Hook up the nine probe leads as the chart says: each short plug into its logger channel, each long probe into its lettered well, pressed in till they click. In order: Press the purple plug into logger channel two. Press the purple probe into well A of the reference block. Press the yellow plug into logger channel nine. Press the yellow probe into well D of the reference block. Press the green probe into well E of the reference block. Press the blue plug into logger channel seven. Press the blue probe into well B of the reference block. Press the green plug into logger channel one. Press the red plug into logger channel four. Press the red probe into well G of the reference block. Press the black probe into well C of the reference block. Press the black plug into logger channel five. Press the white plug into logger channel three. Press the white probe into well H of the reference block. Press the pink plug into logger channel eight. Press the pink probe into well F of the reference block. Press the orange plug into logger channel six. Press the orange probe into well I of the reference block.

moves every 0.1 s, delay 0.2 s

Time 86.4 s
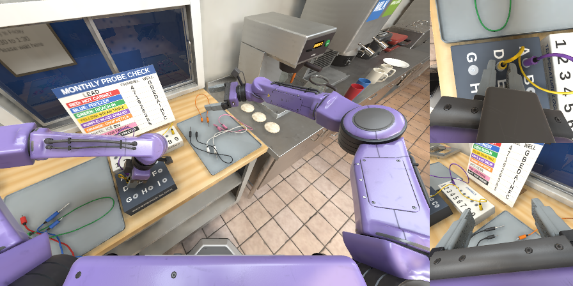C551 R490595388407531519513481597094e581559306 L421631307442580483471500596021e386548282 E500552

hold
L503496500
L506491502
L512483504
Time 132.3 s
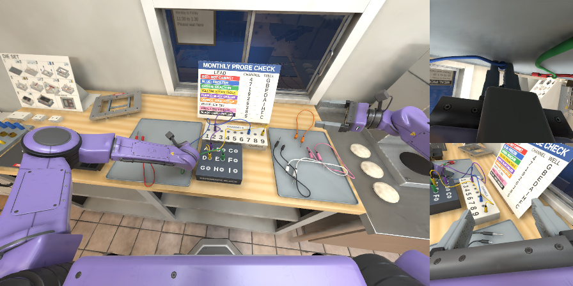C551 R599594364419528552546475585094e631569253 L449646363457557569415500447011e404571303 E500552

L502480499499495492500
L505470498498490484500e487487492
L511461496498484475500e488483491
L516456495498479470500e489482491
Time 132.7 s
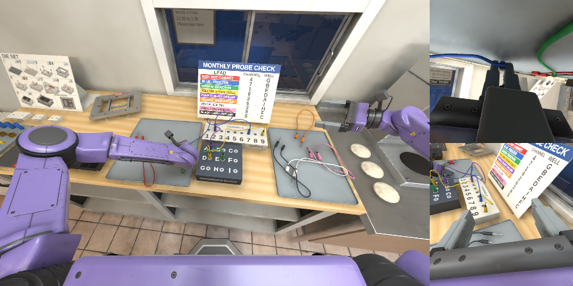C551 R599594364419528552546475585094e631569253 L449641362458560568417505444011e402568301 E500552

L523453493498475468500e496479494
L528453492498472468500e502478497
L532453491499470468500e508476499
L536455489499468468500e511475500
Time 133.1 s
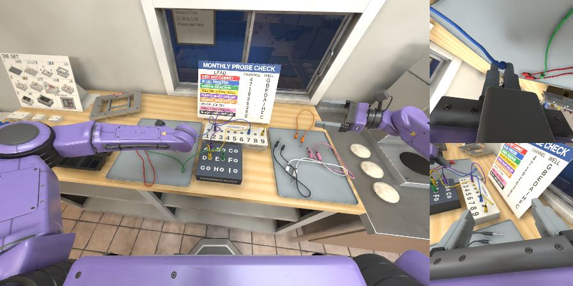C551 R599594364419528552546475585094e632569253 L456626360466575556441530425011e400561298 E500552

L539457487500467469500e515474501
L541460486500465470500e518474501
L543465485501464471500e520475501
L544470484502462471500e521476500
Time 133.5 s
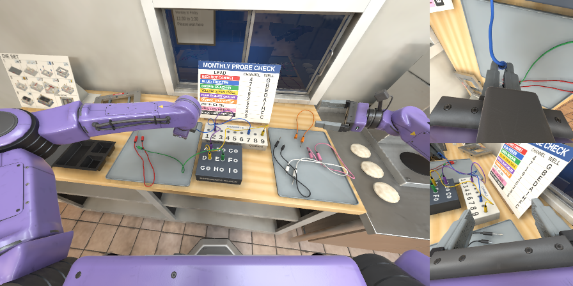C551 R599594364419528552546475585094e631569253 L468610356478587545489544411011e404552299 E500552

L546477483503462472500e522478500
L546484482504461473500e522480500
L546494482505461473500e523483501
L544503484507461473500e523486501
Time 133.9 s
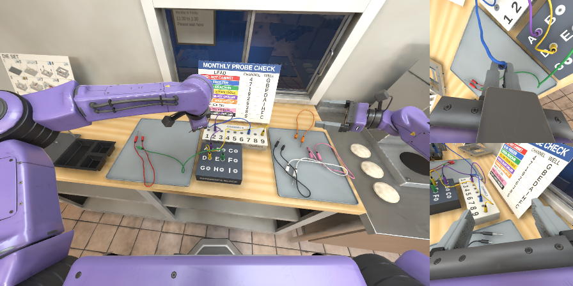C551 R599594364419528552546475585094e631569253 L484600351490591540545540420012e412543299 E500552

L542515487508462472500e522492502
L538526491510464473500e523497504
L531536497510468475500e521505508
L523541502509474478500
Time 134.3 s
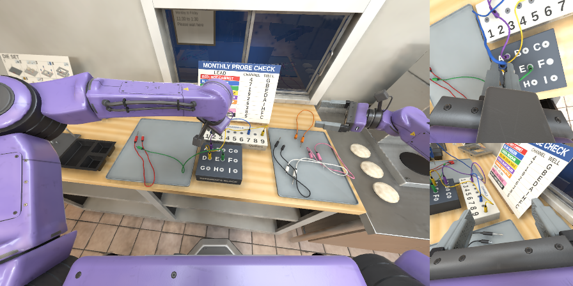C551 R599594364419528552546475585094e631569253 L500601345499589546587523456011e421539300 E500552

L514537506507482484500
L507528508505489490500
L502518506503494494500
L500510504
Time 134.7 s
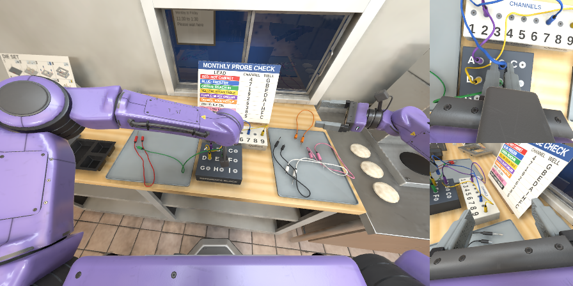C551 R599594364419528552546475585094e631569253 L508615346505583555599503487011e427543302 E500552

hold
hold
hold
L499503500
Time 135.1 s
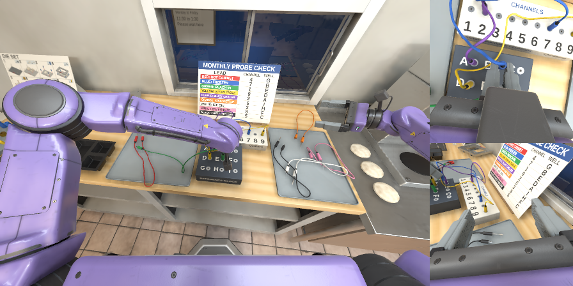C551 R599594364419528552546475585094e631569253 L508618347506582557600500490011e428544303 E500552

L498506500
L497508500
L498508500
L499508500e500507503
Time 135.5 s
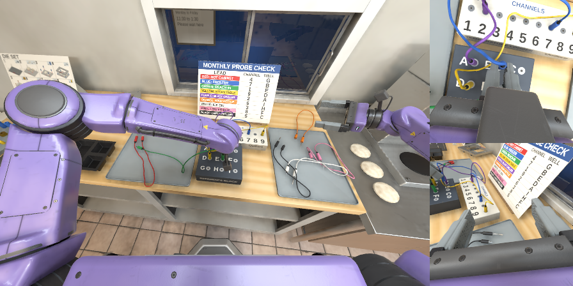C551 R599594364419528552546475585094e631569253 L508620347506582557600500490011e427544303 E500552

L500507500
L500505500
hold
hold
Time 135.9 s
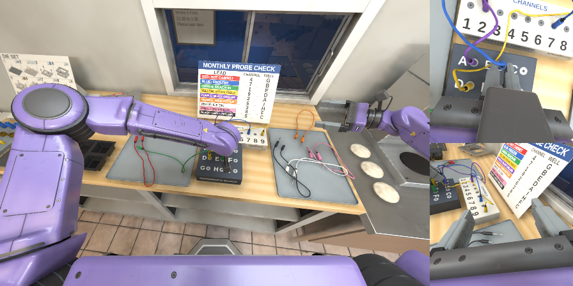C551 R599594364419528552546475585094e631569253 L508623348506582557600500490012e427546304 E500552

hold
L499508500
L499517500
L499523500
L499525500
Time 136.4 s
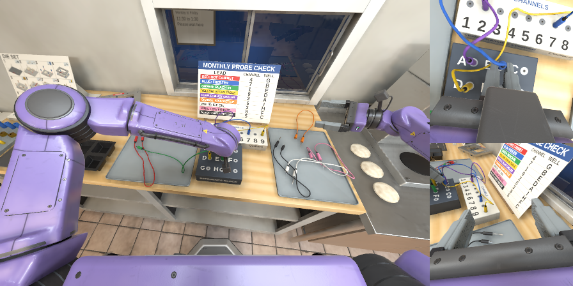C551 R599594364419528552546475585094e631569253 L508625348506582557600499490012e428547305 E500552

L499523500e504513505
L499522500
L499516500
L499512500
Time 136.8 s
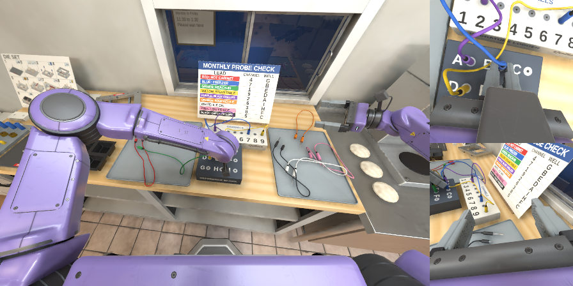C550 R599594364419528552546475585094e631569253 L508630348507580559599499490012e429550307 E500552

hold
hold
L499506499
L499503499498500501510
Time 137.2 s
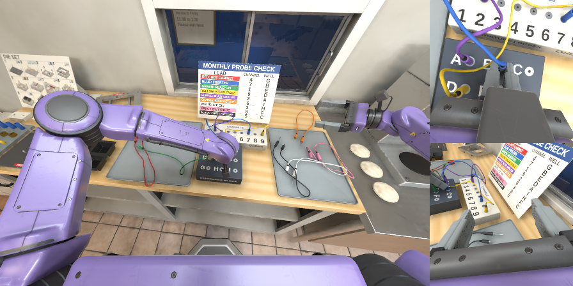C550 R599594364419528552546475585094e631569254 L508631349506580559599499490012e429551307 E500552

L499502499498500501509
L499500500
hold
hold
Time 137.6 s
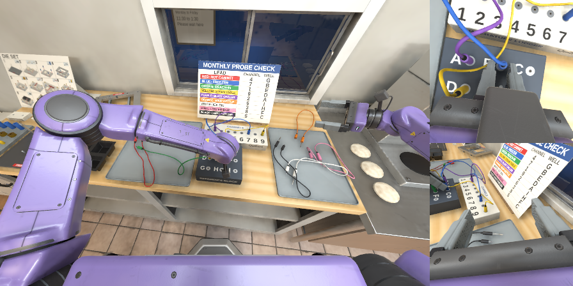C551 R599594364419528552546475585094e631569253 L508631347506581558599500490021e429550306 E500552

hold
hold
hold
hold
L499496497
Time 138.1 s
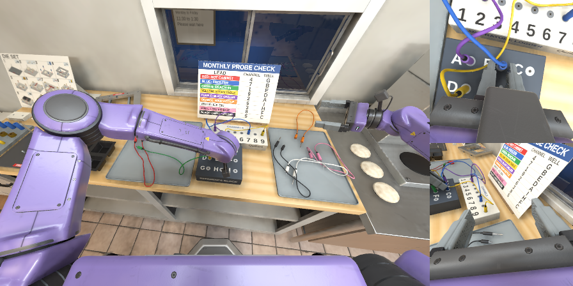C551 R599594364419528552546475585094e631569253 L508631348506582557599500490021e429550306 E500552

L499491493
L498483488
L497475483500501500506e491485493
L494466480501508502500e480482489
L488459479502518506500e468482485
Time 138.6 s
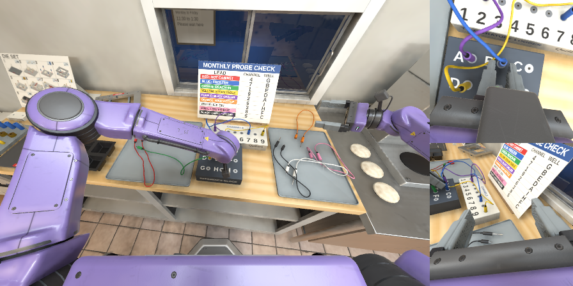C551 R599594364419528552546475585094e631569253 L507627345506582558599500490021e428546304 E500552

L479458480502530511500e454486481
L471461483502538516500e446493478
L469468487500542521500e450499479
L473474491497541524500e464500483
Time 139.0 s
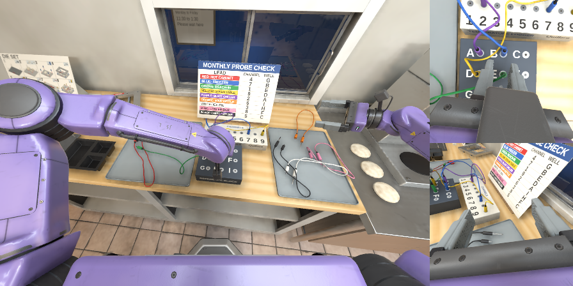C551 R599594364419528552546475585094e631569253 L502613338513581557594509466027e413541298 E500552

L483482496493537526500e487499493
L493489500489533526500e507497502
L503497503485527525500e527496511
L510502504481522524500
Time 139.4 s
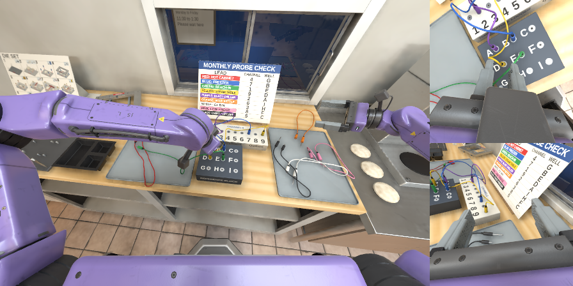C551 R599594364419528552546475585094e632569253 L494604335514588546561529426027e406541294 E500552

L515508505478516522500
L518513504477512519500e556507520
L518517503477509515500e552514518
L516519501480506511500e545517515
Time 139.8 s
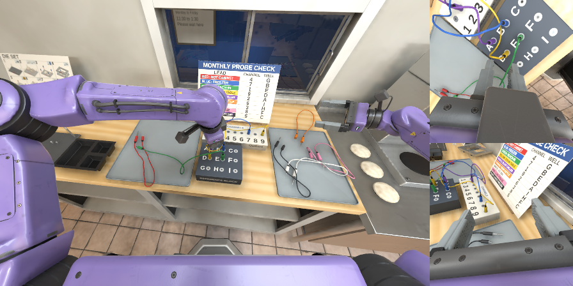C551 R599594364419528552546475585094e631569253 L497605336496598522531522407027e422541301 E500552

L510517500485503507500
L504514499490501504500
L500509499
hold
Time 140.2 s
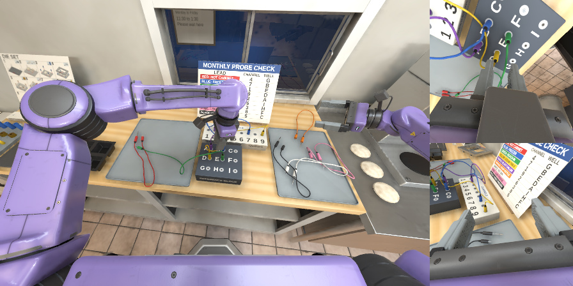C551 R599595364419528552546475585094e631569253 L502612336484599499522502403027e435546305 E500552

L500501500
hold
hold
L501496499501504500500
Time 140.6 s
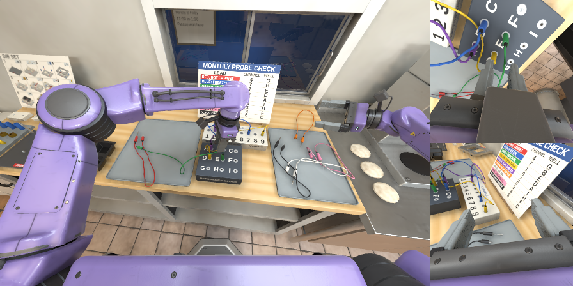C551 R599594364419528552546475585094e631569253 L503614336483599496522500403027e436547305 E500552

L502492498503510500500
L506486493505520501500
L511481488508528502500e500493497
L518476481509534503500e504492496
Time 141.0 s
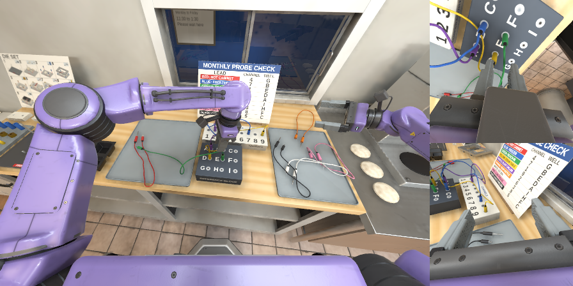C551 R599594364419528552546475585094e631569253 L504611336483599501511503401027e436546304 E500552

L523473478509537505500e509490495
L526472475509538507500e515487493
L528470473509538509500e520486492
L530469472509537510500e524485490
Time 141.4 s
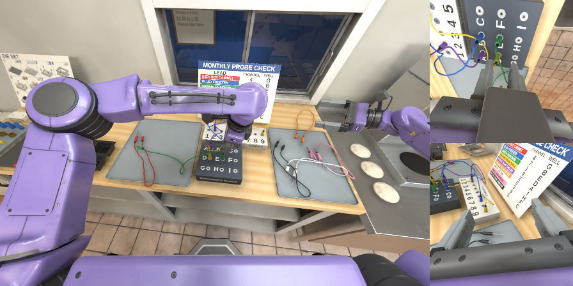C551 R599594364419528552546475585094e631569253 L511602329482596520467513406027e438542303 E500552

L531467472509536512500e528485489
L531468473509535514500e531486487
L530469475509534516500e532488486
L526475481508531516500
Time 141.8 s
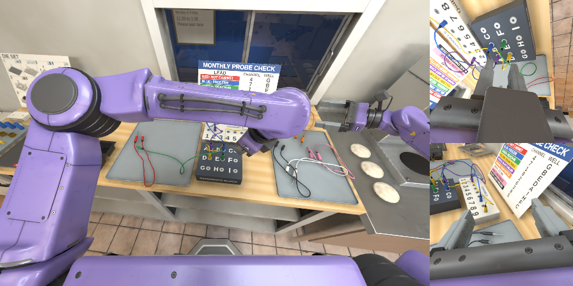C551 R599594364419528552546475585094e631569253 L522590319482590539427514433027e448536299 E500552

L520482487506527515500
L512491494504519512500
L505498499503511508500
L501501501502505504500
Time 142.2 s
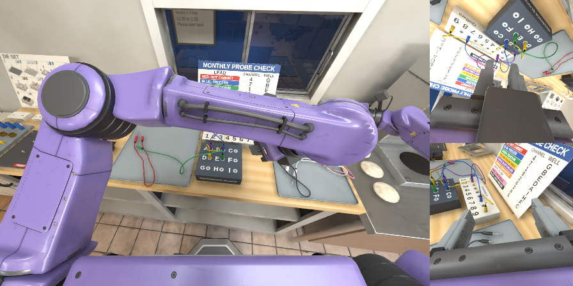C551 R599594364419528552546475585094e631569253 L530583313481583552407503462027e457534295 E500552

L500502501501502501500
hold
hold
hold
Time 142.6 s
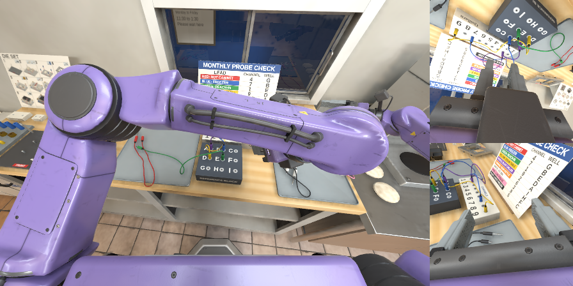C551 R599594364419528552546475585094e631569253 L530583313481582554406500467027e458534295 E500552

L500496499
L500494499
L500495498
L500500498
L499503499
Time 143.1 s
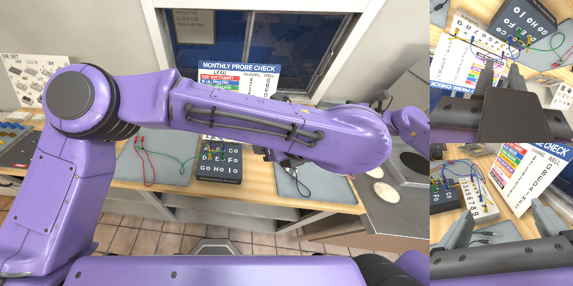C551 R599594364419528552546475585094e631569253 L531582313481582554406500467027e458534294 E500552

L499505501
hold
hold
hold
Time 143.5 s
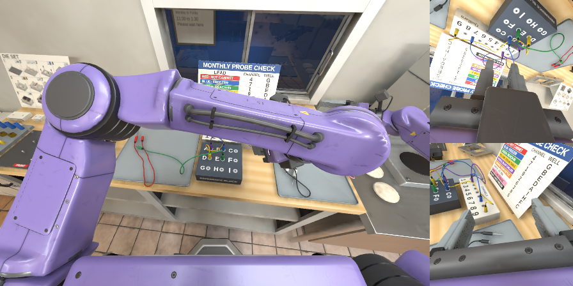C551 R599594364419528552546475585094e631569253 L530583313481582554406500467027e458534295 E500552

hold
L491501503500499501500
L481504507501497501500e486501505
L463512514503494502500e474501508
L448521519505491503500e465501510
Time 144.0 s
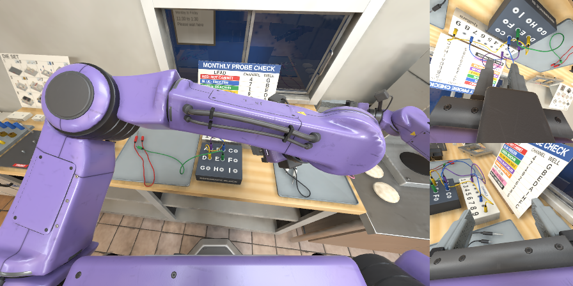C551 R599594364419528552546475585094e631569253 L528584314480581554406500465027e455534295 E500552

L437527523506489504500e459502509
L434529524506488504500e458504508
L433530524505488504500e457507507
L434530524505487504500e458508505
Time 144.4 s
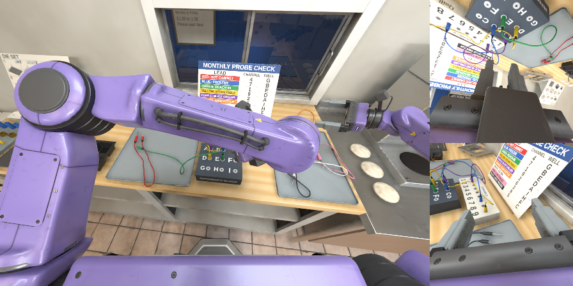C551 R599594364419528552546475585094e632569253 L505594323469576557412499453027e442535299 E500552

L433530524505487504500e458511504
L433530525505487503500e459513502
L432529525505486503500e459515500
L432529524504486503500e460518499
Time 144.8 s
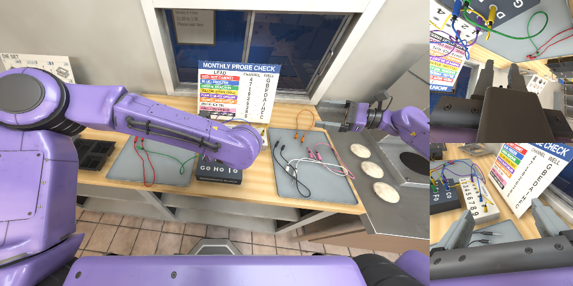C551 R599594364419528552546475585094e631569253 L484603330459572556419499442027e426539301 E500552

L432528524504486504500e461518497
L432528525504485504500e463519496
L432528525504484504500e466520495
L432527525505484504500e469521494
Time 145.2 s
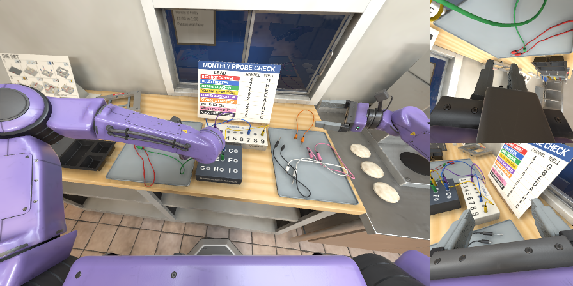C551 R599594364419528552546475585094e631569253 L460613339447567551430499428027e412546300 E500552

L432526525504483505500e472521494
L432526524504482505500e476521494
L437524522503482505500e485519497
L445522519503484505500e491516499
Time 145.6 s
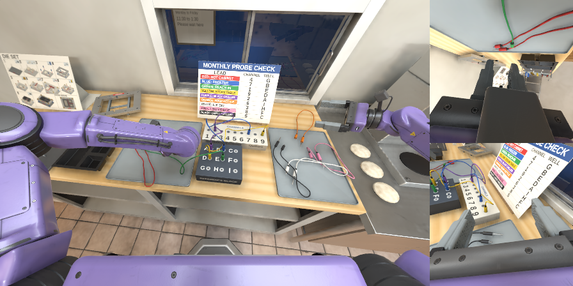C551 R599594364419528552546475585094e631569253 L436623348434562542447500415027e402554298 E500552

L460517515502489504500e494514500
L475513510
L488507505
hold
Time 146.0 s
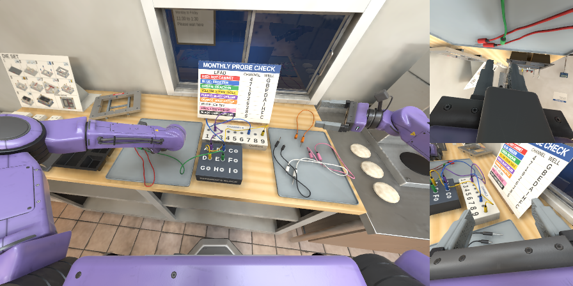C551 R599594364419528552546475585094e632569253 L420630353425558532460500408027e398559297 E500552

hold
hold
hold
L491504504500499500491
L482509508500498500500
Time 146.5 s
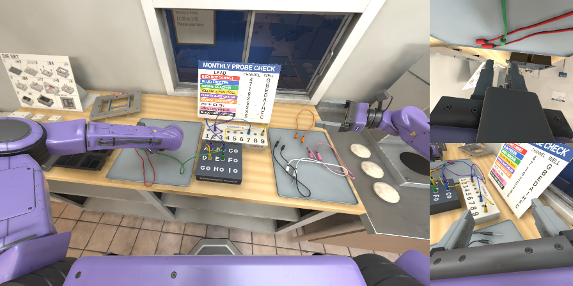C551 R599594364419528552546475585094e631569253 L419631354425558532460500408027e398559297 E500552

L472517512500497500500
L469522513e491517497
L473525511500498500500e491518497
L480523508e496518500
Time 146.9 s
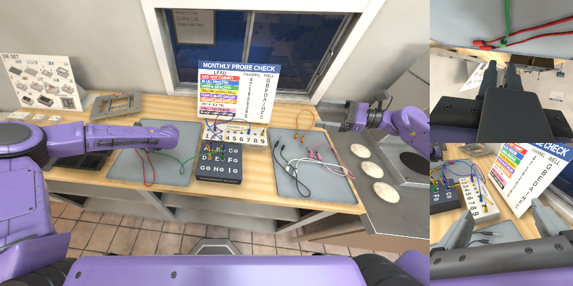C551 R599594364419528552546475585094e631569253 L411636358424558530463500407018e395563296 E500552

L488520505
L494517503501500500500
L498512501
L499508501
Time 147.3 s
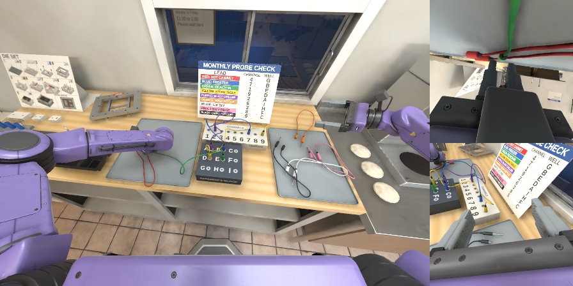C551 R599594364419528552546475585094e631569253 L405644360424557529464500407018e394568296 E500552

hold
hold
hold
L499503500499500500482
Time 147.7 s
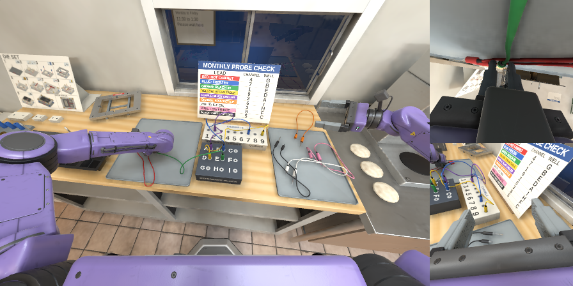C550 R599594364419528552546475585094e631569253 L405645361423557530464501407018e394569297 E500552

hold
hold
hold
hold
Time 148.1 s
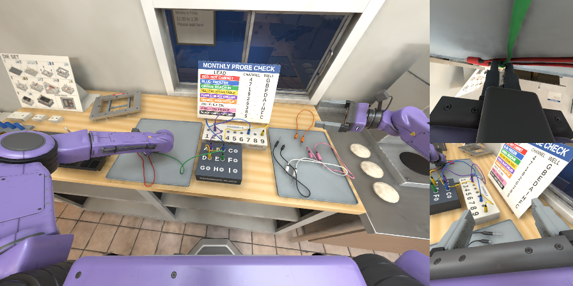C551 R599594364419528552546475585094e631569253 L405645360423557530464501407011e394569297 E500552

hold
L499498499
L500490499
L504473497
L509457495501497498500e495479493
L514454492506488491500e496478493
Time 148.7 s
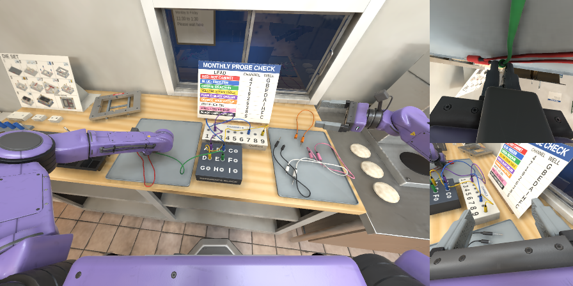C551 R599594364419528552546475585094e632569253 L406641360424557530464500407011e394566295 E500552

L518460490511478484500
L520467490515471479500
L522470491517468478500
L525471492518466478500
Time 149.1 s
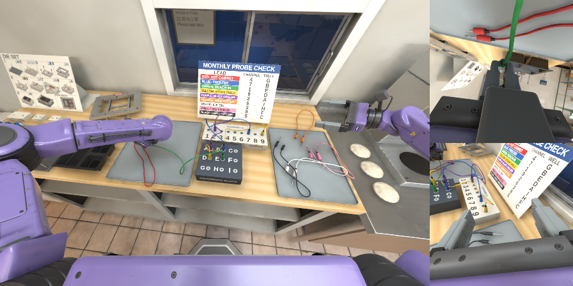C551 R599594364419528552546475585094e631569253 L411627357428566521485515402011e393558293 E500552

L528472492519465478500e506480497
L531474493519465479500
L533475494520465479500
L535476496521464480500
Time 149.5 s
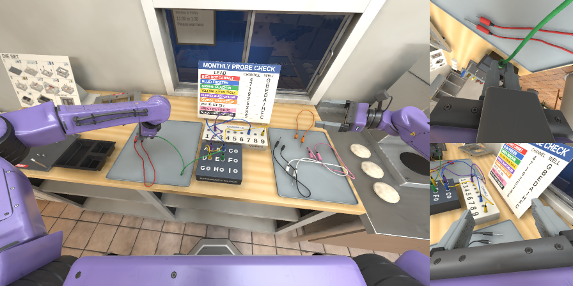C551 R599594364419528552546475585094e631569253 L421617354442580511532535412011e395550292 E500552

L538478497522463481500e508480496
L542480499523463482500e510482497
L545482501524464482500e511484498
L548486505525466482500e515484500
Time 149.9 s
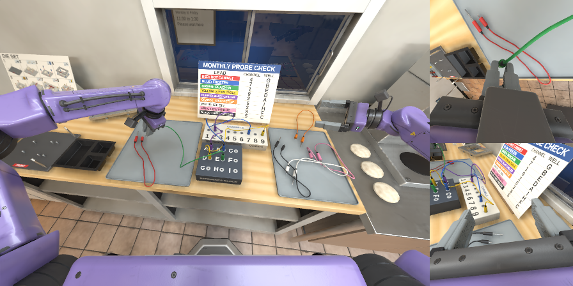C551 R599594364419528552546475585094e632569253 L434609353457589511574542448011e398543290 E500552

L552490508526468483500e518485502
L557497513527472483500e523488507
L561503518528477483500e527493511
L564514524527486483500e528501515
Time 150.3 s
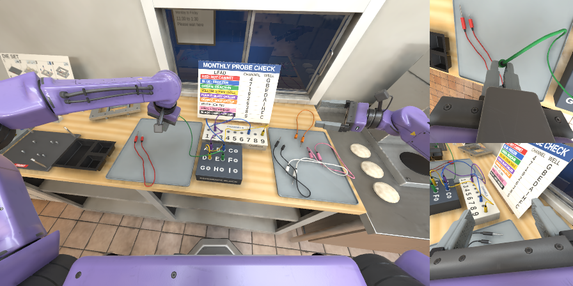C551 R599594364419528552546475585094e632569253 L455605356470591528595532500011e405537291 E500552

L564523529525495483500e527511519
L562533533521507484500e521523522
L556539536516516485500e514533523
L546542535509521488500e506539521
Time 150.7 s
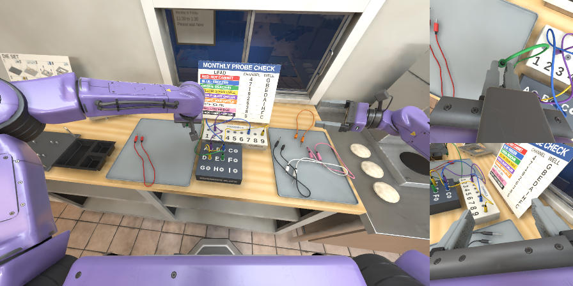C551 R599594364419528552546475585094e631569253 L475611365482585550598513513011e415539298 E500552

L534539532504522491500e503539517
L522531526502517495500e502532512
L512523520
L506514512501504499500
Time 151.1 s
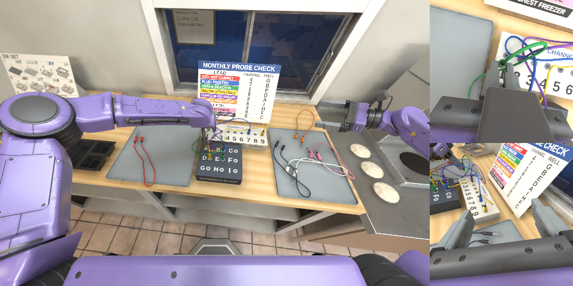C551 R599594364419528552546475585094e632569253 L489625377505582557600500491011e418552304 E500552

L502508507
hold
hold
hold
